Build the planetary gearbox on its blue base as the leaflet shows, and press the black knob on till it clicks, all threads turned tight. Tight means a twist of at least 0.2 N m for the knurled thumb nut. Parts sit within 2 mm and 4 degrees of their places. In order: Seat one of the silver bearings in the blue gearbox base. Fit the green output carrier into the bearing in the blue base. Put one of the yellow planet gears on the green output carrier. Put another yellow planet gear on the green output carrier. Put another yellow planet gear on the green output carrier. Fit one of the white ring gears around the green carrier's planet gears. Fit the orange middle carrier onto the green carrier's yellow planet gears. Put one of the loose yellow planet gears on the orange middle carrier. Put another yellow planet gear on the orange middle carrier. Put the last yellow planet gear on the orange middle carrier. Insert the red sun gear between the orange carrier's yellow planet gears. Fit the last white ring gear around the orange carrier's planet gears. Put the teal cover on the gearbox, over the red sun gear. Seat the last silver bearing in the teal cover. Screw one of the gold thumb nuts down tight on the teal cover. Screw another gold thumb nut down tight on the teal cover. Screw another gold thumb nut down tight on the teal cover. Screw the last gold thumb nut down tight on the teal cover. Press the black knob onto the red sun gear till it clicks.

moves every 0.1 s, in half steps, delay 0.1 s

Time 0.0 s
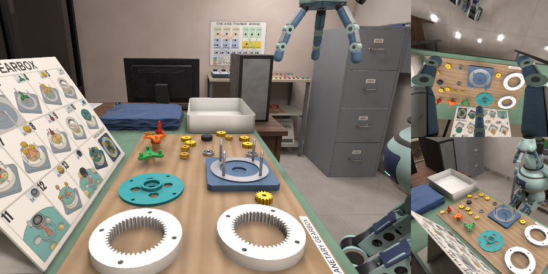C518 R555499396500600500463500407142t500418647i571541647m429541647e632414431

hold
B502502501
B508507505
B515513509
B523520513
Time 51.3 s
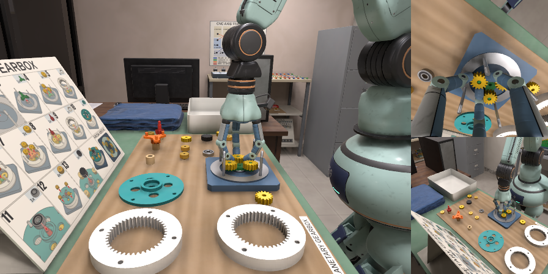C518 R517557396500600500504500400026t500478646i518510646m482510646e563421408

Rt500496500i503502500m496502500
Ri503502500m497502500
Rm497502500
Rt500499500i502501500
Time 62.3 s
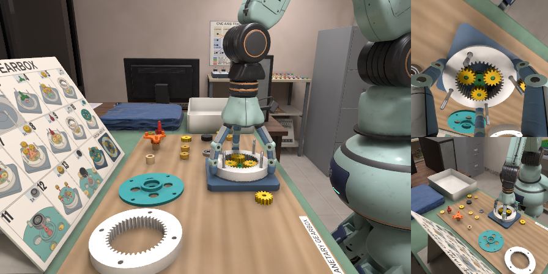C518 R517557390500600500503500400126t500429648i561536648m438536648e562422405

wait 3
R500502500t500512502i482490503m519490503
Rt500505501i492496502m508496502
R502500501t500499500i501500500m499500500
Rt500497500i502501500m498501500
Rt500496500i504502500m496502500
R500500500
Rt500497500i501500500
Rt500497499i501500499
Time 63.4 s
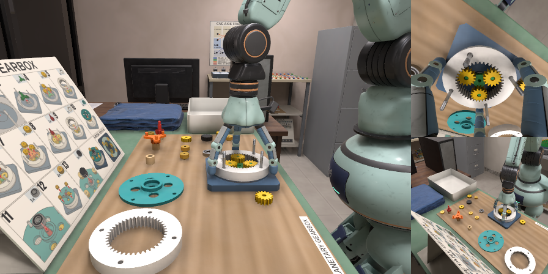C518 R517557390500600500503500400137t500424648i565538648m433539648e562422405

Rt500497499i502501499m499500499
Ri503502499m499501499
Ri503501499m498501499
R500490500i502501499
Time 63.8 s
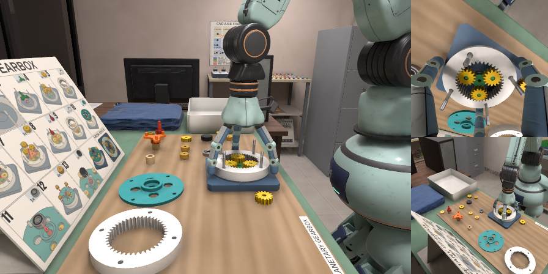C518 R517557390500600500503500400140t500421647i567539647m433539647e562422405

R500476500
R500462500
R500454500
R498450499
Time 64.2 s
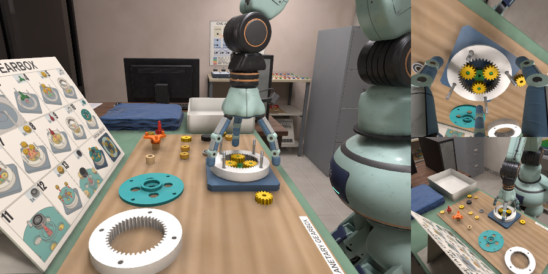C518 R517551390500600500503500400142t500421647i569540647m432540647e566420406

R498450499t500503500i497498500m502499500
R489460508500498500500t500512500i490494500m509494500
R477468517t500512500i490494500
R467478523501496498500t500510499i491494499m509495499
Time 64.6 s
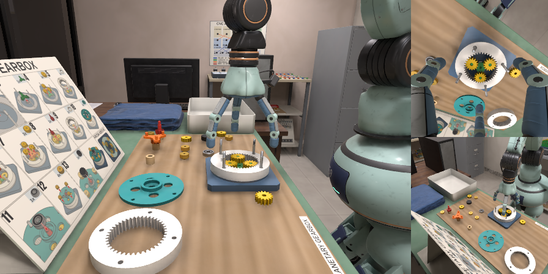C518 R516541391500600500504500400129t500428647i562536647m437536647e573416408

R463486528t500505499i491495499m508495499
R461494531500496500500t500504500i490494500m509495500
R461496531499494502500t500505500i489494500m510494500
R459496530500494500500t500506500i489494500m510494500
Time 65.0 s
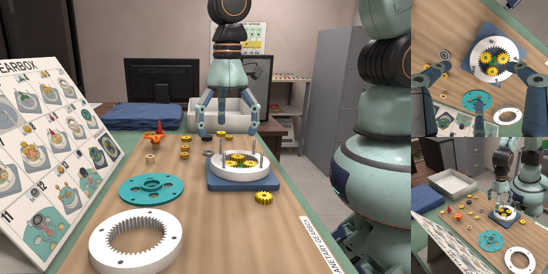C518 R508539397500600500507500400107t500436647i551529646m447530647e571417409

R459498530502494501500t500508500i489494500m510495500
R461500531502494501500t500508500i489494500m510494500
R461500531500494500500t500509500i490494500m510494500
R461500531500494500500t500508500i490494500m510494500
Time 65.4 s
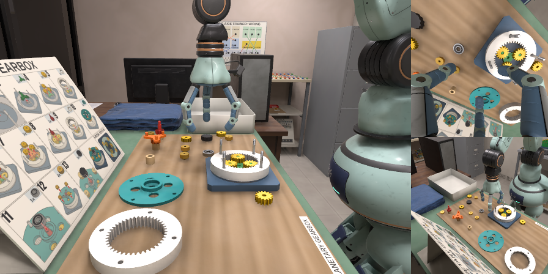C518 R499538404500600500511500401082t500445647i539522646m459524647e566420411

R459500530502494501500t500508500i490494500m511494500
R462502530502494501500t500512500i491495500m511494500
R461502531501494503500t500512500i496498500m505497500
R459502530499494502500t500512500i496498500m505497500
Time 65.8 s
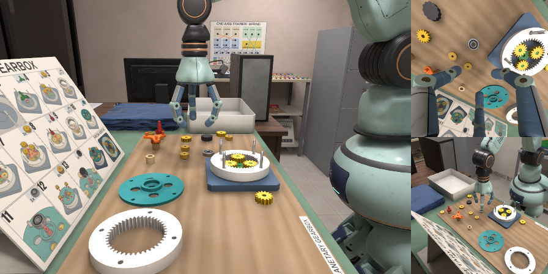C518 R490538410500600500516500401056t500457647i528516646m471517647e560423413

R459502530500494500500t500512500i498499500
R459504530500494500500t500503499i494496498m507496498
R461506531502494501500t500502500i499499500m501499500
R461506531502494501500t500503499i496498499m505497498
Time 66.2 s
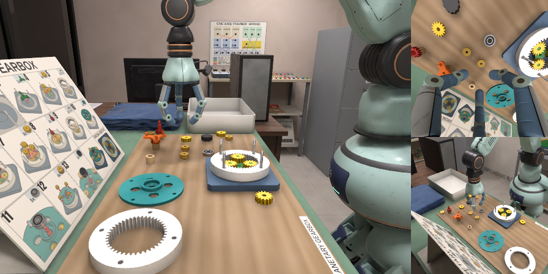C518 R482539417501600500521500402042t500468646i524514646m476514646e554427415

R462506530500494500500t500511497i490495496m510494496
R459506530499494502500t500501500i500500501m501500500
R459508530501494503500t500499501i504502501m496503501
R462510530502496501500i507504503m493504503
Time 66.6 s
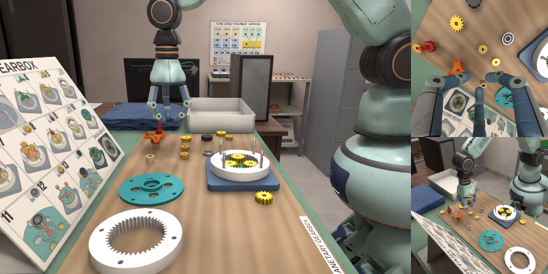C518 R473540424500600500525500403032t500473645i519511645m481511644e548432417

R462510530500496500500
R462514530500496500500m498501501
R463518528501496503500
R475528521
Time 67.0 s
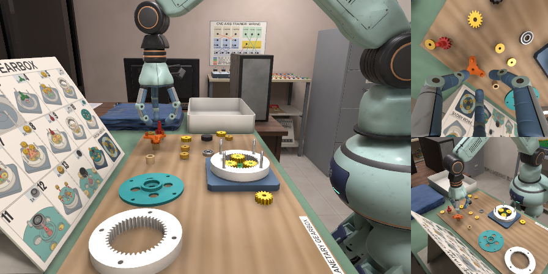C518 R465543430501600500528500404042t500471646i525514647m475514647e541439420

R488534510500498500500
R496528503
hold
hold
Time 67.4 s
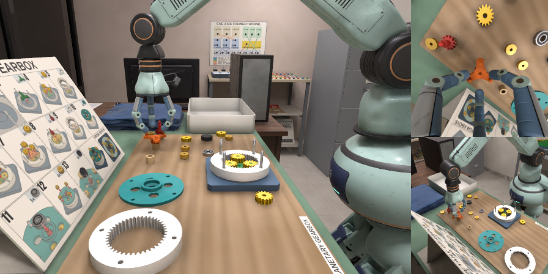C518 R462548432501600500530500404042t500471646i525514647m475514647e537444422

hold
R503508499
R504518500500502500500
R504522500
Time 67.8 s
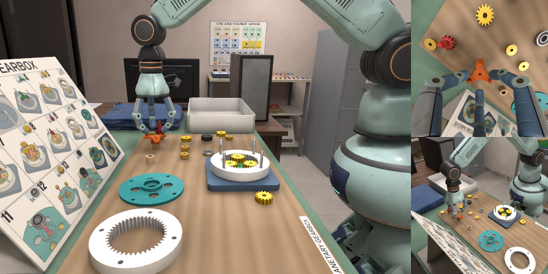C518 R462550432500600500529500404042t500470646i525514647m475514647e537444422

R502524501
R500524500
R500522500t500505500i495497500m505497500
R500516500
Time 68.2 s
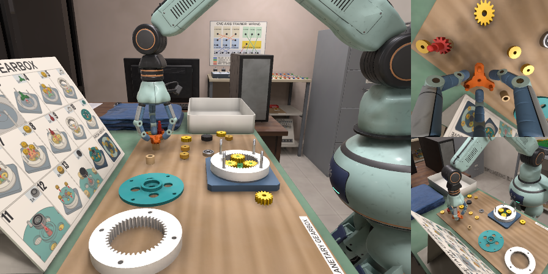C518 R463555432500600500529500404042t500471646i525514647m475514647e535446422

R500510500
Ri497498499m503498499
Rt500505498i493496497m507496497
Rt500502500i497498499m503498499
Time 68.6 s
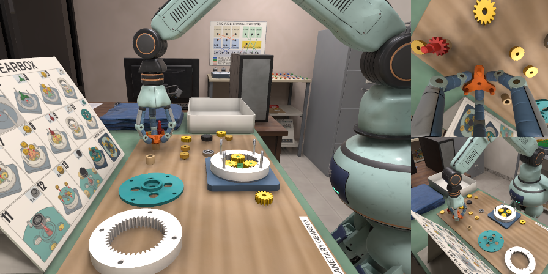C518 R463557432500600500529500404031t500475646i520511646m480511646e535447422

Rt500504499i494497498m506497498
Rt500507498i490494496m510495496
Rt500509496i488493494m512493494
hold
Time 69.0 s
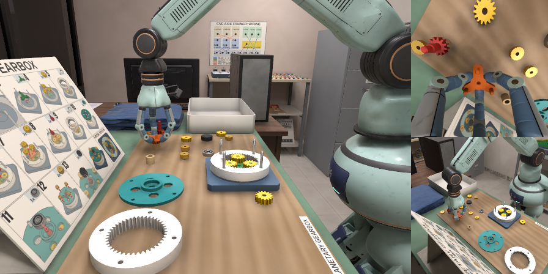C518 R463557432500600500529500404025t500478646i517509645m483509645e535447422

Rm510494495
hold
hold
R500492500
R500484500
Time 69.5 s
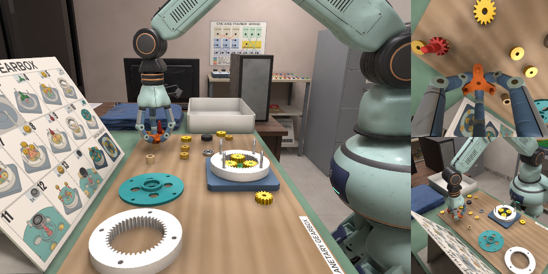C518 R463557432500600500529500404024t500478646i516509645m484509645e535447422

R500480500
R500478500
R502462496500494500500t500508497i492495496m508495496
R508444493500488500500
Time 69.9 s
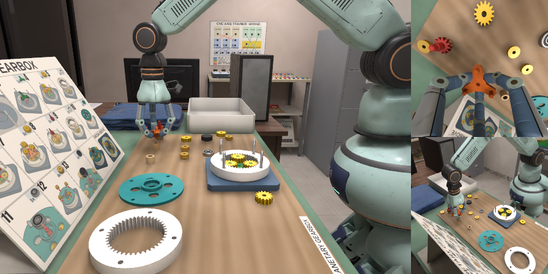C518 R463553432500600500529500404021t500479645i515509644m485509644e536445422

R526430480500484500500
R543424466500480500500
R558432454500476500500
R570446444500474500500
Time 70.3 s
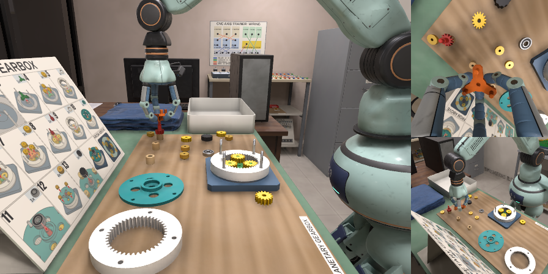C518 R468539428499600500540500408021t500479645i515509644m485509645e544436419

R577464439501472498500
R580476438499472497500i493494496m507494496
R582486435499470497500
R583496433498470499500
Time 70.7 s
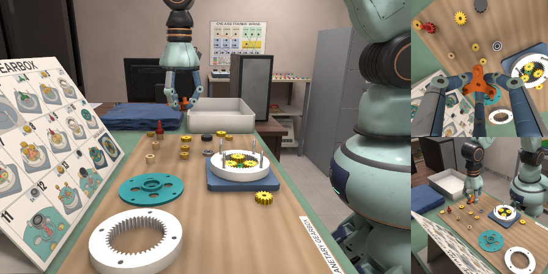C518 R484530415499600501558501418021t500479645i515509644m485509645e560423414

R582506435498470499500
R583516437499470497500
R580530438499472497500
R574542442498474499500
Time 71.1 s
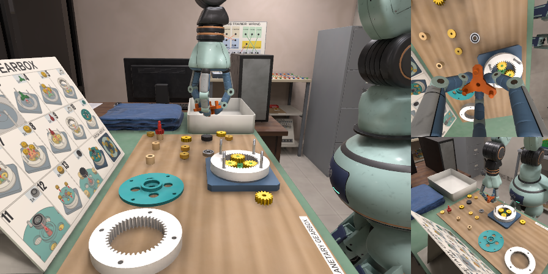C518 R504532400499600500576501435021t500479645i515509644m485508644e573416410

R562558451498476499500
R549570463498480499500
R530566477500484500500
R512552490500490500500i493493496
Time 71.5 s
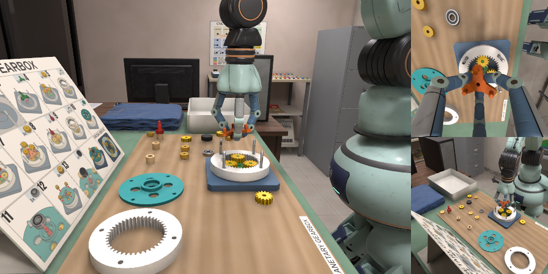C518 R516543391500600500585500448021t500479645i515509644m485508644e572417408

R504528497498494499500
hold
R500500500500500500500
hold
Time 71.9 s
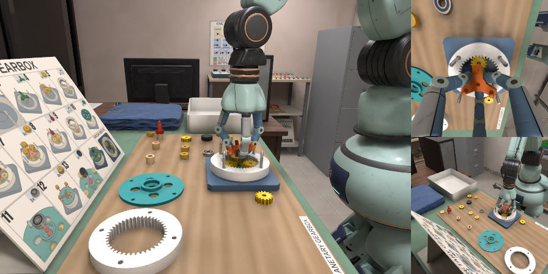C518 R517550389500600500588500453021t500479645i515508644m485508644e568419406

Rt500509496i493493496m506494497
hold
R501500503500496500500
R501502503500490500500
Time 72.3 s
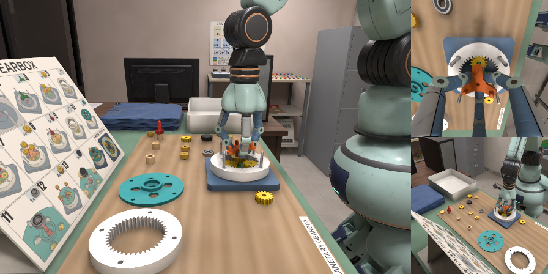C518 R517550389500600500588500452021t500479645i515508644m485508645e568419406

R502502501500488500500
R502504501500490500500
R502506501500494500500
R502510501
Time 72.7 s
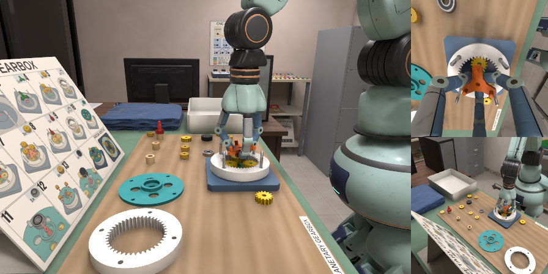C518 R518551390500600500591500459021t500479645i515508644m485508645e568419406

R500512500
R500512500
R500510500
R500510500
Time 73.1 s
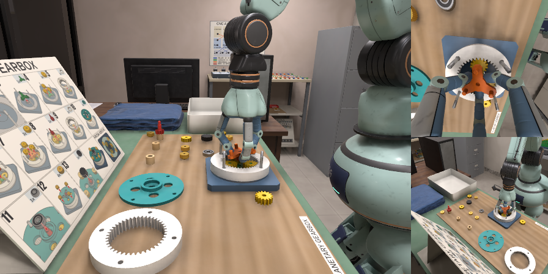C518 R518553390500600500592500460021t500479645i515508644m485508645e566420406

R500510500i494493497m505493497
R502510501
R502510501
R500508500
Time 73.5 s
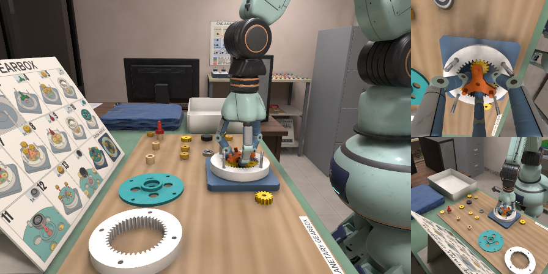C518 R518555390500600500592500460021t500478645i515508645m485507645e564421405

R500500500
hold
hold
Rm507496497
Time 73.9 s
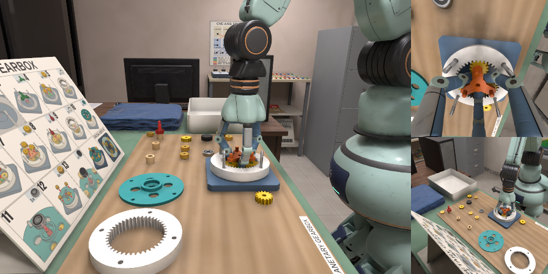C518 R518556390500600500592500460020t500480645i515507645m484506645e564421405

hold
hold
Rm506496497
Rt500504499i497497499m503498499
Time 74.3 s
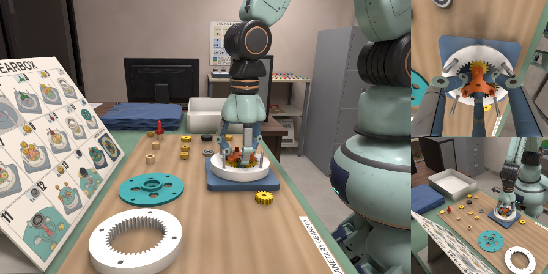C518 R518556390500600500592500460020t500480645i515507645m485507645e564421405

Rt500499500i500501500m499500500
Rt500498500i502501500m498501500
Rt500496500i504502500m496502500
hold
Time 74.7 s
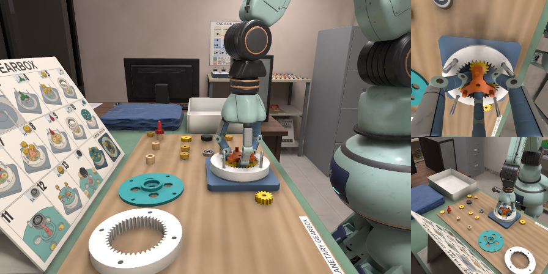C518 R518556390500600500592500460023t500478645i516508645m483507645e564421405

Rt500497500i503501500
Rt500501500
Ri502500500
Ri502500500
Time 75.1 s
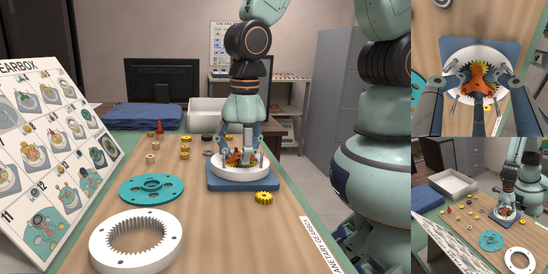C518 R518556390500600500592500460028t500475645i518509645m481509645e564421405

hold
R500492500i502500500
R500478500
R501454498i502500500
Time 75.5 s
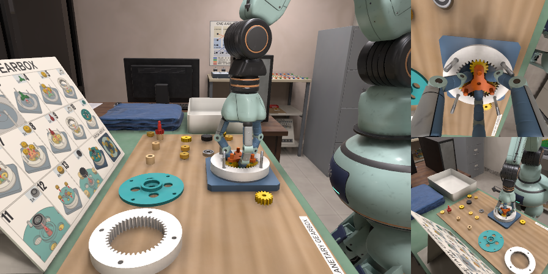C518 R518554390500600500592500460029t500477645i519510645m480509645e564421405

R502430492i502501500m498501500
R508430468t500496501i504504501m495504501
R518448435500502500500t500495501i504504501m495505501
R524478411500504500500t500495501i504504501
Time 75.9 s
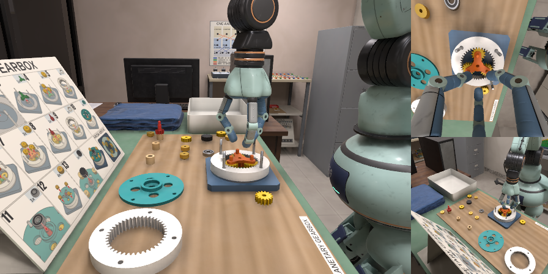C518 R519541385499600500591501460034t500475646i522512645m478511645e574416407

R527508401500506500500
R524544416m498502501
R518574435499504497500
R511580463t500499500
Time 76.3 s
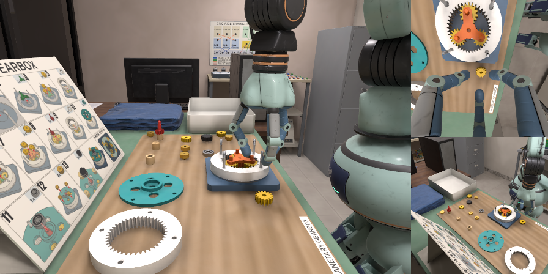C518 R525545366499600501590501457042t500471646i525514646m475514646e573417401

R505566487
R503542499497500501500
R502518501
hold
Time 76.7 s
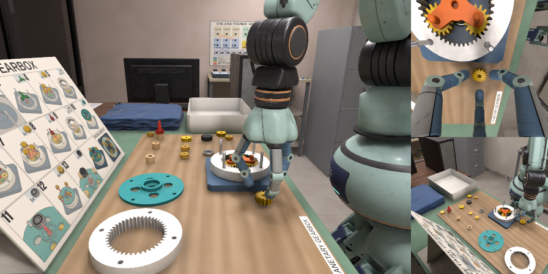C518 R526557363500600500590500456043t500471646i525514646m474515647e564423393

hold
R500502500
R500510500
R500518500
R500520500
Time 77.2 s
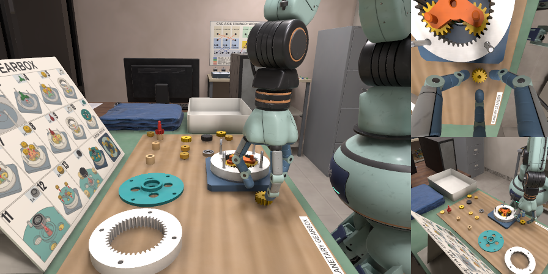C518 R526558363500600500590500456043t500471646i525514646m474515647e563423393

R500520500t500504501i497498501m505497500
R500514500
R500508500t500505500i496498500
Rt500503499i497498499m503498499
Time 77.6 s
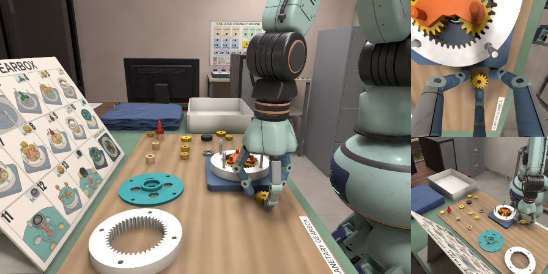C518 R526562362500600500590500456038t500473647i524514647m477513647e560425391

Ri498499500m501500500
Rt500505500i496498500m504498500
hold
Rt500504500i496498500m504497500
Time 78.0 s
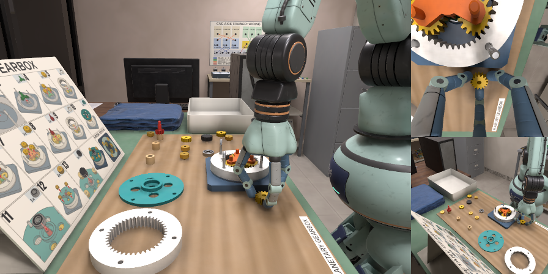C518 R526563362500600500590500456030t500478646i520512647m481511647e560426391

Rt500501500i496497500m501500500
Rt500503499i496498498m504497498
Rt500506497i492495496m509495496
Rt500509496i489494494m512493494
Rt500509496
